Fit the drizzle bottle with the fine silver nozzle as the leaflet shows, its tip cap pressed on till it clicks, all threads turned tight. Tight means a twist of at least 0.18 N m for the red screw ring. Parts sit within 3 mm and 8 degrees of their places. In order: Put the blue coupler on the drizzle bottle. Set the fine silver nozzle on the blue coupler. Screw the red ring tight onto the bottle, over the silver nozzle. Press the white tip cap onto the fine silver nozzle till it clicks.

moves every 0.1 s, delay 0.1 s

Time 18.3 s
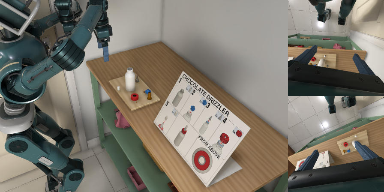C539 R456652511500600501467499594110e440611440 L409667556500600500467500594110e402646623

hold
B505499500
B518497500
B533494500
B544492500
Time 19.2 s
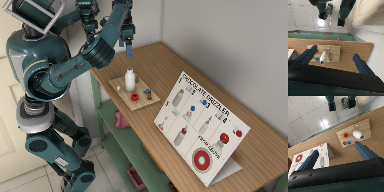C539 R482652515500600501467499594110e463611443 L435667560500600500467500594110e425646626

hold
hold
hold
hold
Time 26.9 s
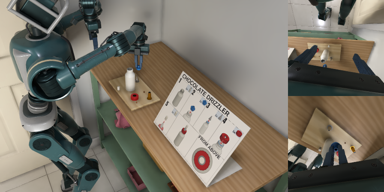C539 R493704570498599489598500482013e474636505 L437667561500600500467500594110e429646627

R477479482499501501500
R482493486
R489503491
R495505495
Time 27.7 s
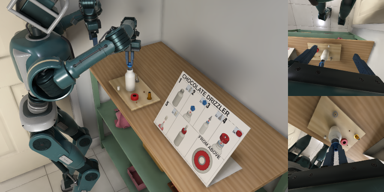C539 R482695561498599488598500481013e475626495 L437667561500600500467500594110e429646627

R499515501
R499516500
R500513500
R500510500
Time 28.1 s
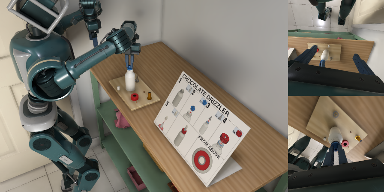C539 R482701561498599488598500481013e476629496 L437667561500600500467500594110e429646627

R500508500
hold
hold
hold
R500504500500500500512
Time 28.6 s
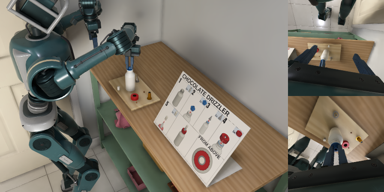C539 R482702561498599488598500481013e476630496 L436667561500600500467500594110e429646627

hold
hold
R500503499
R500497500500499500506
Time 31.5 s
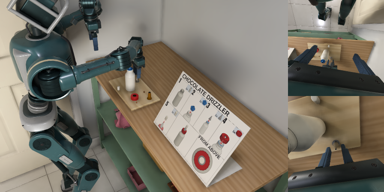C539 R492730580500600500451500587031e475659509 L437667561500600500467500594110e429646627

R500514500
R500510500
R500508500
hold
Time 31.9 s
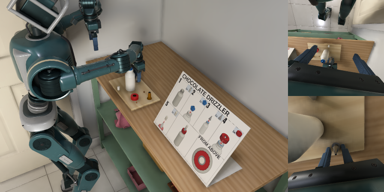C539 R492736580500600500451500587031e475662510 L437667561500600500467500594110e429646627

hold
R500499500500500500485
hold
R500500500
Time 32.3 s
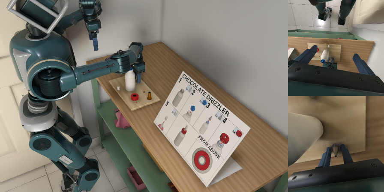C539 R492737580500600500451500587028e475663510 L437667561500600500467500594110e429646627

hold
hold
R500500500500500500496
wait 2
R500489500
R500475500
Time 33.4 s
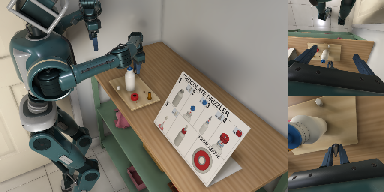C539 R492719580500600500451500587018e476654508 L437667561500600500467500594110e429646627

R489457478e508468476
R487460473
R486466472499500501500
R487473475
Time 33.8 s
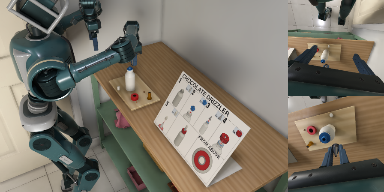C539 R487700570501600501451500587018e480640497 L437667561500600500467500594110e429646627

R490485480
R493498486
R496502493
hold
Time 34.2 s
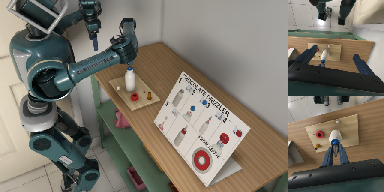C539 R483695562500600500451500587018e482635488 L437667561500600500467500594110e429646627

hold
hold
R501507501
R502514501
R502516500
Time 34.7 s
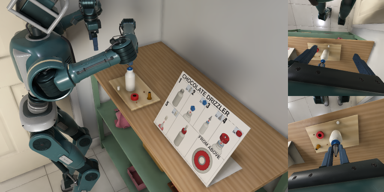C539 R483696562500600500451500587018e482636488 L437667561500600500467500594110e429646627

R501514499
R500511500
R500507500
hold
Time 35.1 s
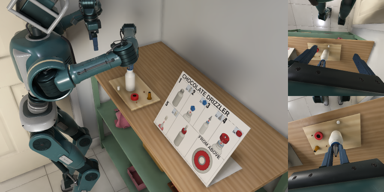C539 R483702562500600500451500587018e482639488 L437667561500600500467500594110e429646627

hold
hold
R500503500500500500513
hold
hold
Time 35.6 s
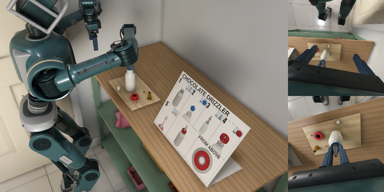C539 R483702562500600500451500587021e483639488 L437667561500600500467500594110e429646627

hold
R500496500
R500485500
R501471499500500500523
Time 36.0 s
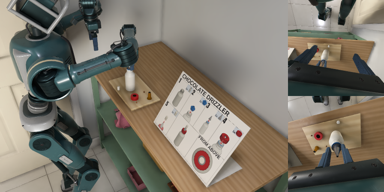C539 R483702562500600500451500587031e482639488 L437667561500600500467500594110e429646627

R502461496500499500500
R504468485500490500500
R508488469499476501500e505494470
R510507459499465501500
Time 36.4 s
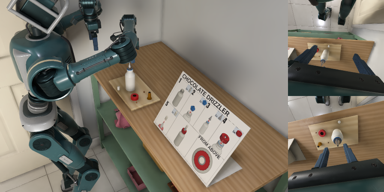C539 R484688559501600501445500584049e482633484 L436667561500600500467500594110e429646627

R510519458500459501500
R508529467500464500500
R505540479500478500500
R502546490500490500500
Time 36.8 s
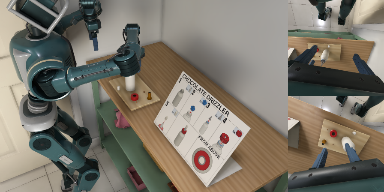C539 R488695542500600500410500543054e485638468 L437667560500600500467500594110e429646627

R500549497
R500545500e503520505
R500540500e502517505
R500532500e501513505
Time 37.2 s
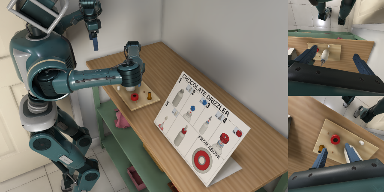C539 R489718540500600500406500535054e488651467 L437667561500600500467500594110e429646627

R499524500e501512502
R500515500e501509501
Re500502502
R500502500
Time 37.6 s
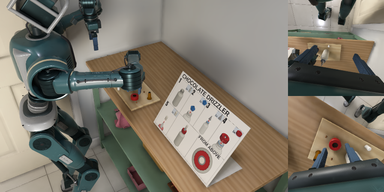C539 R489727540500600500406500535054e488654468 L437667561500600500467500594110e429646627

hold
hold
hold
R501506500
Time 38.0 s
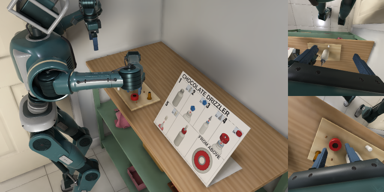C539 R489728540500600500406500535054e488654468 L437667561500600500467500594110e429646627

R502513500
R502515500
R501513500
R500509500
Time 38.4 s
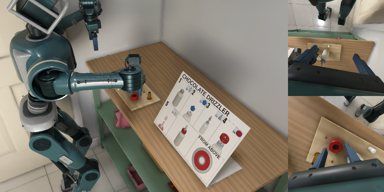C539 R489732540500600500406500535054e488656468 L437667561500600500467500594110e429646627

R500507500
hold
hold
R500500500500500500483
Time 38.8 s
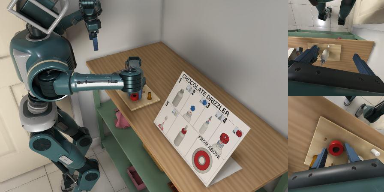C539 R489735540500600500406500535054e488658469 L437667561500600500467500594110e429646627

hold
hold
hold
hold
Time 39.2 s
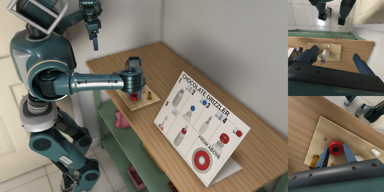C539 R490735540500600500406500535042e488658469 L437667561500600500467500594110e429646627

R500500500500500500493
R500500500500500500504
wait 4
R500489500 L504503489500494499466e502489495
R500476500 L508506477501488498500e505477488
R500464500 L512509464502482496500e508464478
R500456500 L515514456503477494500e510457466
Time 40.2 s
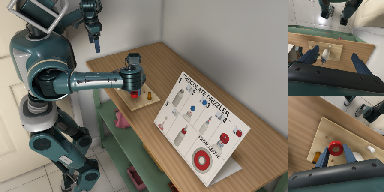C539 R489728540500600500406500535042e488655468 L439669554502600501455500589095e430641624

R500451502 L518521456506477490500e515463455
R499450505 L519528462510481487500e518475448
R498451511 L521537478515489482500
R495455517 L521543496520499477500
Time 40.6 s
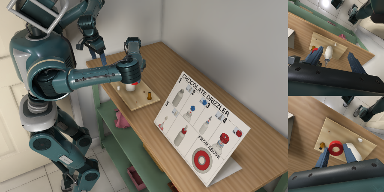C539 R489706541500600501406500535042e487645467 L447679536516597517430499571076e437626605

R492460526 L521543512522508474500
R490465532 L522541523522513474500
R490473533 L524538528520515475500
R491481531 L525536530518516475500
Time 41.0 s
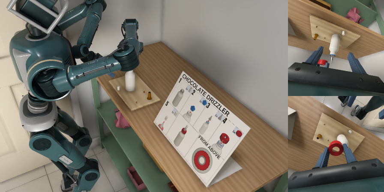C539 R485689553500600500406500535042e484637477 L457698543553574541439500579076e441624587

R494493524 L527534529515515476500e510518476
R496503515 L527531527513513477500e512527476
R498505507 L523525521510510481500e510527478
L517518513507507486500e509525489
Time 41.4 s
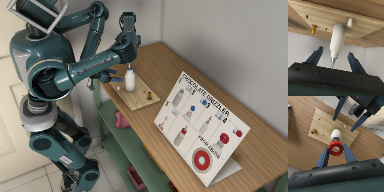C539 R483687562500600500406500535042e482635487 L469713555582541540456500590076e445631576

L508509506503504493500e505517498
L502503502501501498500
L500500501
hold
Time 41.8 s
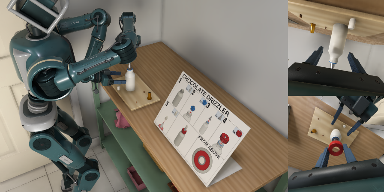C539 R483687562500600500406500535042e482635488 L472716558587531538460500592076e447638573

hold
hold
R500511500 L509504505
R500522500 L518509509e502506516
R501526500 L523510511e502510522
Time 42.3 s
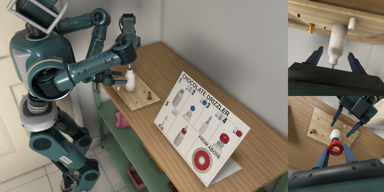C539 R483690562500600500406500535042e482636488 L475717559587531538460500592076e447638574

R501524500 L524510512e501506517
R500520499 L520507509
R499517499 L515505506500501500475
R500512500 L508503503
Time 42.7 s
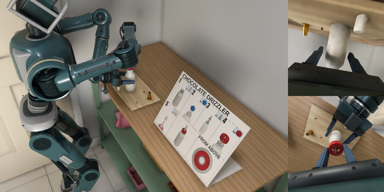C539 R483700562500600500406500535042e483641488 L484721563587531538460500592076e448641581

R500509500 L503501501500500500500
hold
R500503500
hold
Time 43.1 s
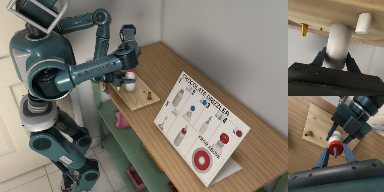C539 R483703562500600500406500535042e484643488 L486721564587531538460500592055e448641581

L500500500500500500495
R500503500499503500500
R500503500500520500500e499497502
R500503500500538500500
R500503501500550500500
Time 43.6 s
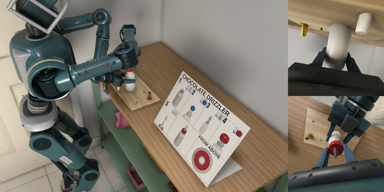C539 R483703562500600500416500553042e483642488 L486721564587531538460500592055e448641581

R500503501500557500500
R500503501500558500500e497491502
R500503501500559499500
R500503501500560499500
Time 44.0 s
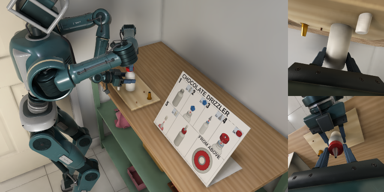C539 R483703562500600500483500599042e482639488 L486721564587531538460500592055e448641581

R500503501500559500500
R500503502501559500500
R500503502501559499500e496490503
R501503502500560499500
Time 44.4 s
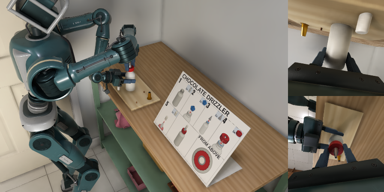C539 R483703562500600500566500575042e481636489 L486721564587531538460500592055e448641582

R501503502501559499500
R502503502501559499500
R502503501501559499500e494488504
R502503501500559499500
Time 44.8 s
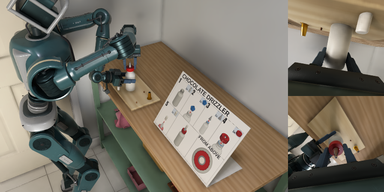C539 R483703562499600500600501497042e479631490 L486721564587531538460501592055e448641582

R502503501500559498500
R502503501500560498500
R502503500500559499500
R503503500500560499500e490486506
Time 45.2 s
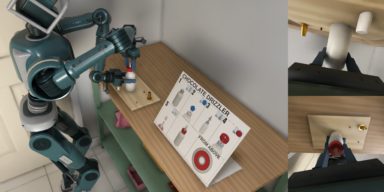C539 R483703562500600500561500421042e477626492 L486721564587531538460500592055e448641582

R503503500500560499500
R503502500500559499500
R502502499500559498500
R502502499501559498500
